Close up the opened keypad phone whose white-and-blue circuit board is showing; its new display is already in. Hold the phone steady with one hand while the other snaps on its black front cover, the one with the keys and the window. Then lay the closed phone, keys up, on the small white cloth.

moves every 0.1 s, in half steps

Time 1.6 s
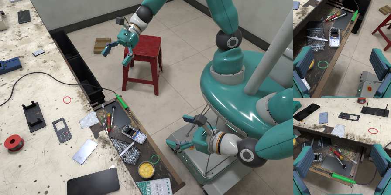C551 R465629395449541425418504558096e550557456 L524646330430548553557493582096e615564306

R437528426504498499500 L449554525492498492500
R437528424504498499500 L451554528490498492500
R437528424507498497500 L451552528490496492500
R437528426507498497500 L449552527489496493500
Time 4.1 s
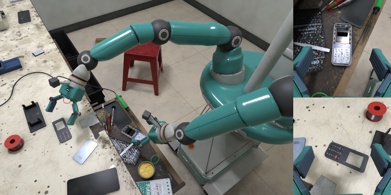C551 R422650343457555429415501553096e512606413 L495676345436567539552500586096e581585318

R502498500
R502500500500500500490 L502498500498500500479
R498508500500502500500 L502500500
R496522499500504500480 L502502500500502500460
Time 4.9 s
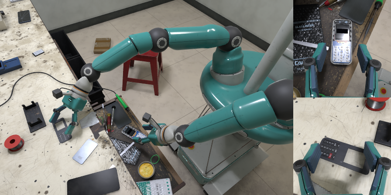C551 R419663342452554431419501558076e511614411 L495680345437567539553500585056e580587317

R498526500498510502500 L502520500
R503514507500514502500 L502524500
R505510513500524498500 L500524500
R508510518500532498500 L500524500
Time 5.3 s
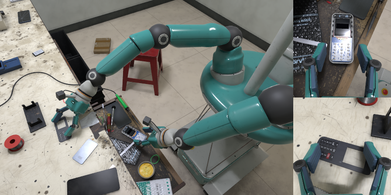C551 R419665343441552438428500569076e512610411 L496686345437567539553500585056e578591317

R510510521500534498500 L500518500
R512514521503534495500 L500510500498500502486
R510512521501534496500 L500504500
R510512521500536498500 L500500500500500500500
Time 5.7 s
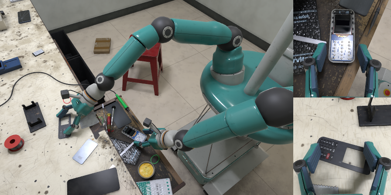C551 R420665347428553455448500585076e514602410 L496689345437567539553501585053e577593316

R509512523500536498500
R511512523500536498500
R511512523500538498500
R509512523499538496500
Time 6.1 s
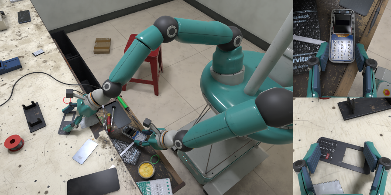C551 R422665351418552476472500596076e517599407 L496689345437567539553501585046e577593316

R509512523501538496500 L498496502500504500494
R510512521500538498500 L498496502500512500500
R510512521500538498500 L500496500500520500500
R508512520498538498500 L500496500500528500500
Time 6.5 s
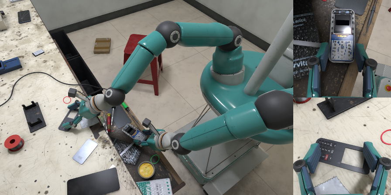C551 R423665355415552499500501600076e519601401 L496688345441567546562501578046e577594315

R507512522498538498500 L500498500500530500500
R509510523500538498500 L500502500500524500500
R508510518500534498500 L500502500500512500500
R507510514500526498500 L502500500500504500510
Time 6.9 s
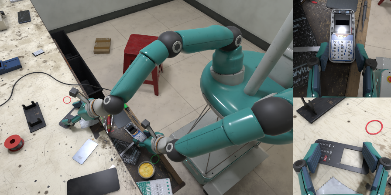C551 R424665359417552520524501597076e520606394 L496689344449567554573501569046e576598314

R506506512499514496500
R503498507
R501490506500494492500
R499482506499482487500
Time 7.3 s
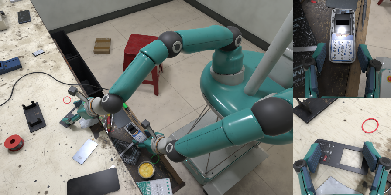C551 R425664360420556520524500597076e520606394 L496689344449567554573501569056e576598314

R501478506498472489500
R503484505499466494500
R505492505499464496500
R503496505500464498500
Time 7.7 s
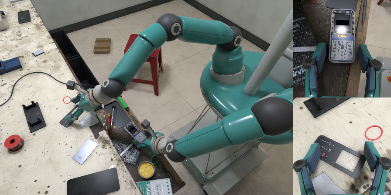C551 R425662361420560499499500600076e519595404 L496689344449567554573501569056e576598314

R505494503500462500500
R505496505498462500500
R505496505498464500500
R505498505500464500500
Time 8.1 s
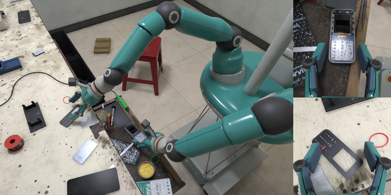C551 R426662362424560477471500596076e519590413 L496689345449567554573501569056e576598314

R505496505500462500500
R505496505500462500500
R505496505500464500500
R505496505500464498500
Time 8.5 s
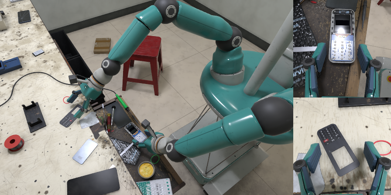C551 R427662363433561457445499583076e517588421 L496689345449567554573501569056e576598314

R503494505498462500500
R503494505498462500490
R503494505500464500500
R505496505502464498482
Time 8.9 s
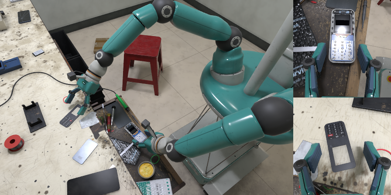C551 R428661364449561440424499565071e515591427 L496689345449567554573501569056e576598314

R507494506502464498500
R506494508503464497500
R505494507505468497500
R505496505505476497500
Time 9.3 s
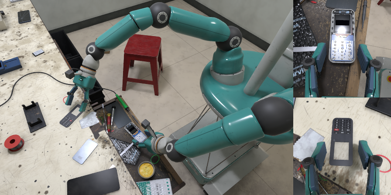C551 R429661365467564431410500543058e512598428 L496689345449567554573501569056e576598314

R503496503502486498500
R502496500500494500500
R502496500
hold
hold
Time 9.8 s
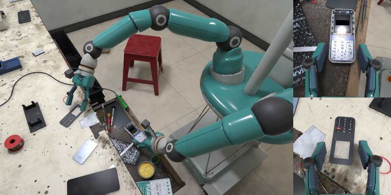C551 R429660366470565430408500539058e511600428 L496689345449567554573501569056e576598314

R500498498502502498500
R499502496505504497497
R498504489512508494500
R495508485519514490500
